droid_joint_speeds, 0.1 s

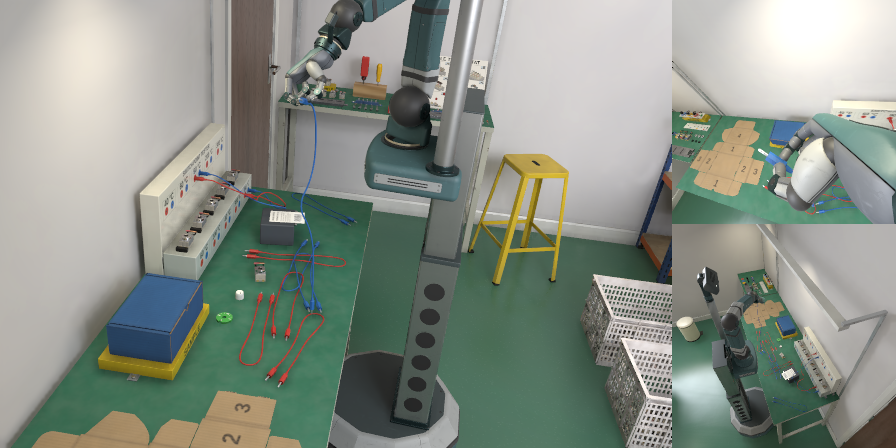R joints -60 -12 120 33 83, 262 427 1409, -29 69 -66, 92 1 -40, 1, tips 19 33 108, 19 53 110, 7 46 62. Torso joints 830. Base. Camera -49 1718 1824, 15 -87 -47, -97 -21 8

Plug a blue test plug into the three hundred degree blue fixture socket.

[0.00, 0.00, 0.00, 0.00, 0.00, 1.00, 0.000, 0.000, 0.000, 0.000, 0.000, 0.000, 0.000, 0.000, 0.000, 0.000, 0.000, 0.000, 0.00]
